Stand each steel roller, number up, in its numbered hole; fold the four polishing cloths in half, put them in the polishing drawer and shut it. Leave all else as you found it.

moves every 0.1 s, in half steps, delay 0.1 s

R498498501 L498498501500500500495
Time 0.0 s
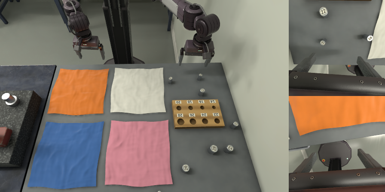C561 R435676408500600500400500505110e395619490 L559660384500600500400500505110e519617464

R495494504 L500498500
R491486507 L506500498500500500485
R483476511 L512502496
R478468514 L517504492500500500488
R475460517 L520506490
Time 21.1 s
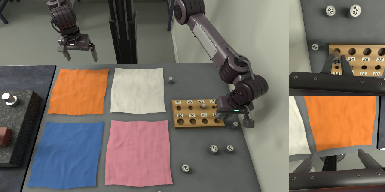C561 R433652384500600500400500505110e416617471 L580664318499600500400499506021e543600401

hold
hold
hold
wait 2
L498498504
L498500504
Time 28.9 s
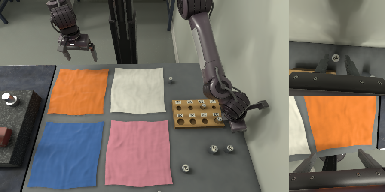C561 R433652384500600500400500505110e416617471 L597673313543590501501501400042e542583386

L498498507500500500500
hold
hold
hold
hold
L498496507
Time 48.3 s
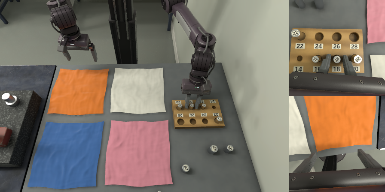C561 R433652384500600500400500505110e416617470 L554672334498590457400500506031e535618443

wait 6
L498480504
L499460506500500500503
L501446504
L508442501501500502508
L529452492
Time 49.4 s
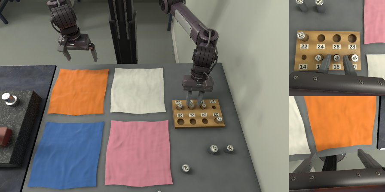C561 R433652385500600500400500505110e416617470 L554665334498590457400500506033e532618441

L545470483502500499511
L546482481
L540486486500500500500
L522490496
L506494501
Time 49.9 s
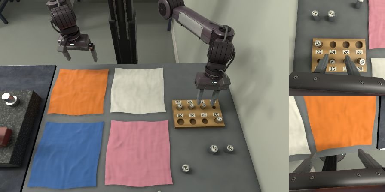C561 R433652384500600500400500505110e416617470 L564657330498591458400500506044e531616430

hold
hold
hold
B506501500
B517504500
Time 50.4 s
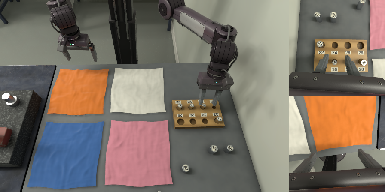C561 R433652385500600500400500505110e416617471 L566656330498591458400500506044e532616429

B529507500
B538509500
B543510499
L499502496 B544510499
B541509500
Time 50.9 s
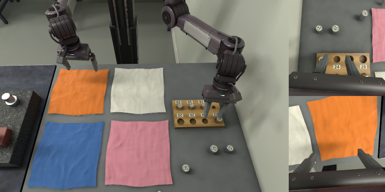C561 R435652371500600500400500505110e419617454 L568656316498591458400500506044e535616413

B534507500
B524505500
B513503500
hold
hold
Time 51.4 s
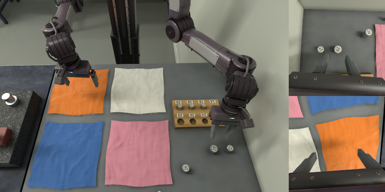C561 R438653351500600500400500505110e421616438 L571657296497591458400500506044e537616396

hold
hold
hold
hold
hold
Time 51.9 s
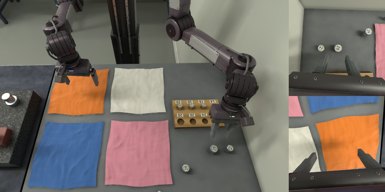C561 R438652352500600500400500505110e421617437 L571656297497591458400500506044e537616396

hold
hold
hold
L498504497
L497510490
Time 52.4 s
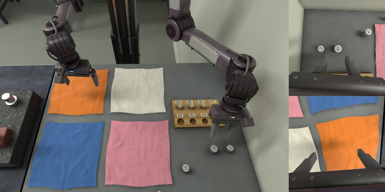C561 R438652352500600500400500505110e421617437 L571656297497591458400500506044e537616396

L496516485
L495520484500500500503
L494524482
L492528481
L495532484499500498500
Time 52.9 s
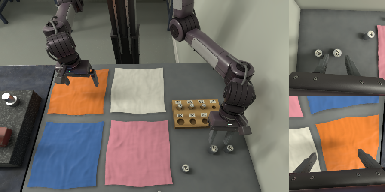C561 R438652351500600500400500505110e421617437 L570662292497591458400500506044e542615396

L496534488
L498534494
L498530497
L498522501
L497516502500500500497
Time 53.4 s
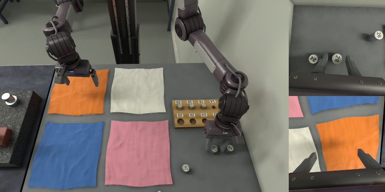C561 R438652351500600500400500505110e421617437 L570672288498591458400500506047e546614395

hold
L498500501
hold
hold
hold
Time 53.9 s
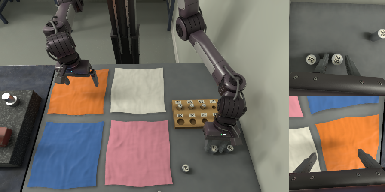C561 R438652351500600500400500505110e421617437 L570674288498591458400500506044e547614395

hold
L497496502500500500470
hold
L498498501
hold
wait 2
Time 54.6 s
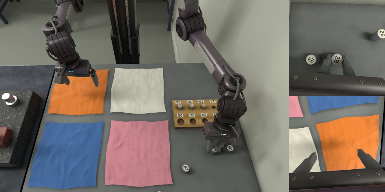C561 R438652351500600500400500505110e421617437 L569674288498591458400500506027e547614395

L498488501
L500476503
L498464504
L497452505497500500500
L491444512
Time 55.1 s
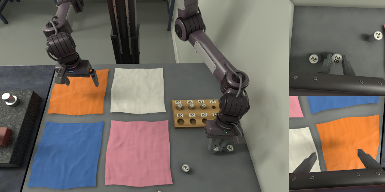C561 R439652351500600500400500505110e421617437 L569669288498591458400500506027e546615395

L483442521
L466460534
L450482549
L443494557
L443496560
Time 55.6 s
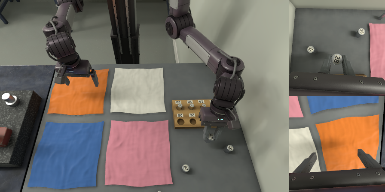C561 R438652351500600500400500505110e421617437 L561659297498590457400500506027e537617401

L443498557
L445500556
L447500552
L451502548
L461512538
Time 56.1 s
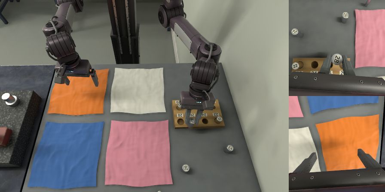C561 R438652351500600500400500505110e421617437 L546659312498590457400500506027e531619419

L475524527
L487526513
L497520505
L500510503
hold
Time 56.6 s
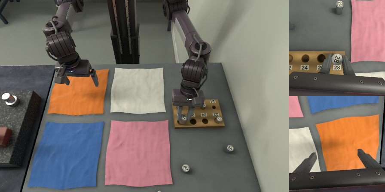C561 R438652351500600500400500505110e421617437 L542665317498591458400500506027e536617428

hold
hold
L497498502
L497500502
L498502504
L497502505
